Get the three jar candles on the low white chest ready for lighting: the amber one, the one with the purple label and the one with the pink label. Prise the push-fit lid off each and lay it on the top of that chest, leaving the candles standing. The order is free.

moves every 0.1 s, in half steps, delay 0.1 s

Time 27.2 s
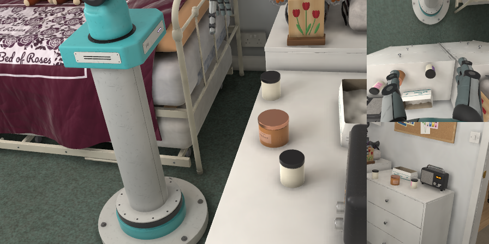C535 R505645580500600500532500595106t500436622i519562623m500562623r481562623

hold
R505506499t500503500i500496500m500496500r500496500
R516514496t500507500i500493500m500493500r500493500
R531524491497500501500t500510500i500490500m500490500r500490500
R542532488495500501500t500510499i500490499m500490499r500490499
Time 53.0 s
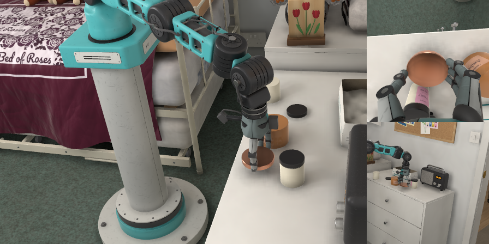C535 R518699487500600500531500595075t500454622i519539623m500544623r481540624

R499520502
hold
hold
R502502501
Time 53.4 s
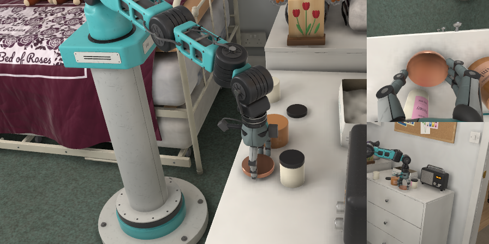C535 R518704487500600500531500595075t500454622i519539623m500544623r481540624

R497504505
R496504507
R495502504
hold
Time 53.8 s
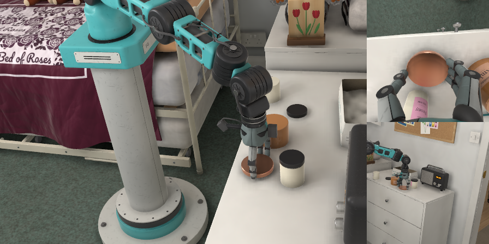C535 R517704488500600500531500595075t500454622i519539623m500544623r481540624

hold
hold
Rt500509500i500497500m500494500r500496500
Rt500499500i500500501m500500501r500500501
Ri500501500m500501500r500501500
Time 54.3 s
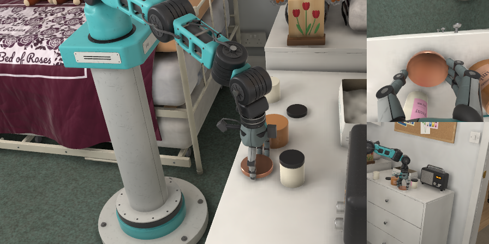C535 R517705488500600500531500595076t500453622i519540623m500544623r481541624

hold
Rt500499500i500501500m500501500r500501500
Ri500501500m500501500r500501500
Rt500495500i500505500m500504500r500505500
Rt500493500i500510500m500508500r500508500
Rt500494500i500510500r500509500
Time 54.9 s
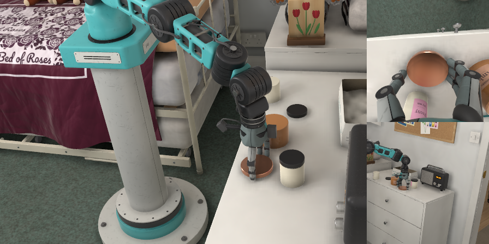C535 R517705488500600500531500595083t500450622i519544624m500548623r481545624

Rt500497500m500504500r500506499
Rm500500499
Rm500499500
hold
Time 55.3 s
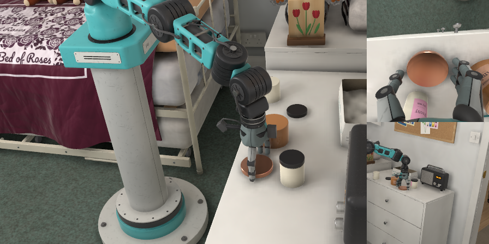C535 R517705488500600500531500595092t500446622i519552624m500552623r481552623

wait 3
Rt500501500
hold
R500494500
R500486500
R500474500499502497500
R500464500498504496500
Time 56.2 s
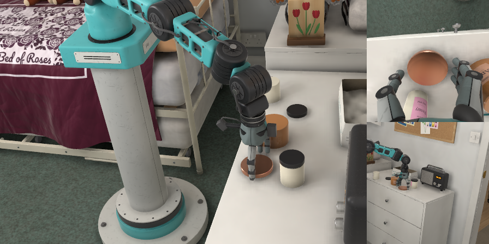C535 R517703488500600500531500595091t500446622i519552624m500552623r481552623

R500450500494508494500t500504500i500498500m500497500r500496500
R501442503490514489500t500505500i500497500m500496500r500495500
R504436498485518486500i500497500m500496500
R512436491483518485500t500502501i500500499m500499500r500498500
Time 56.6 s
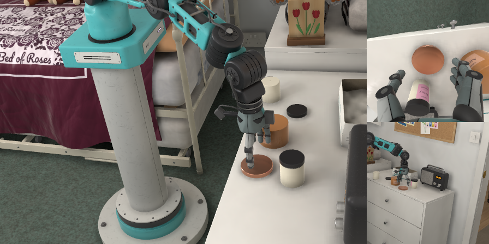C535 R517693488505600495538503593086t500449622i519550624m500550623r481549623

R526444483484520484500t500510502i500496501m500495501r500495501
R538460476484522484500t500501500i500499500m500499500r500499500
R542478472484520484500t500504500i500497500m500497500r500497500
R544490470484520484500t500510500i500494500m500494500r500494500
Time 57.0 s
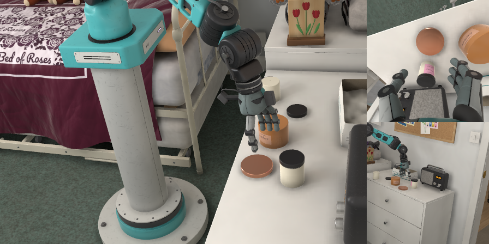C535 R524681484516597480554509584078t500454623i519548624m500547624r481546623

R540498473485518486500t500498500i500501500m500501500r500501500
R535502477487516487500t500495499i500502500r500504500
R528502480488514488500
R521502485491510492500t500496499
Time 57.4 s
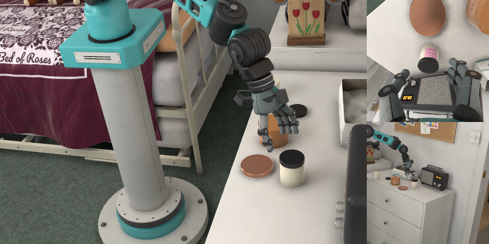C535 R531680479522592469564511576076t500455623i519546624m500546624r481545623

R514500492494506494500r500501500
hold
R500500500500500500500
R500500500
